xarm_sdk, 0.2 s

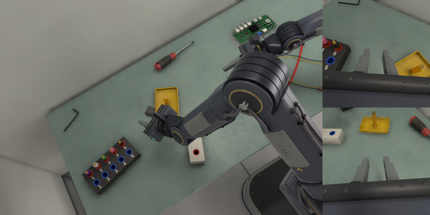R 524 141 103, 23 79 -56, 96 -28 0, 30. L 540 476 100, 70 37 -61, 46 -89 -1, 26. Camera 157 481 966, 41 -8 -91, -50 -86 -15
right.set_servo_cartesian([523.5, 141.3, 102.7, 179.6, -55.9, 74.1])
right.set_gripper_position(229)
left.set_servo_cartesian([539.8, 476.1, 100.5, -179.0, -52.6, 26.7])
left.set_gripper_position(201)

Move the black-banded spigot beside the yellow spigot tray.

right.set_servo_cartesian([536.3, 115.9, 106.8, 179.7, -56.4, 74.5])
left.set_servo_cartesian([531.2, 501.0, 101.5, -179.1, -53.5, 37.0])
